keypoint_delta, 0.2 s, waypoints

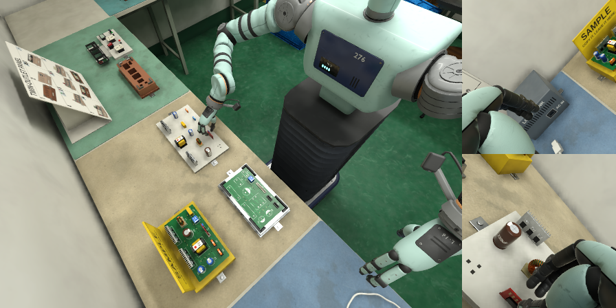R -137 715 505, -3 100 -3, -77 -4 -64, 13, tips 13 26 105, 18 52 105, 3 52 106. L 235 421 32, 0 100 0, 78 0 63, 81, tips 13 10 103, 18 -89 104, 3 -90 105. Base. Camera 767, -6 87 48, 100 7 0

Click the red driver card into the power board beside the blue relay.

R500511500493500495507501507t500506500i500496500m500494500 L500500500 B500500500
